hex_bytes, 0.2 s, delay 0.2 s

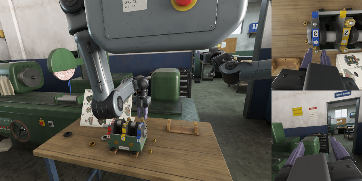R 412 37 855, 12 -19 97, 99 -10 -14, 80. L 20 385 777, -1 100 0, -87 -1 49, 28. Base. Camera 1370, -1 28 96, 100 5 0

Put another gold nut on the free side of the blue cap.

8008008008008008002667D36EA833736740558B4F800800800
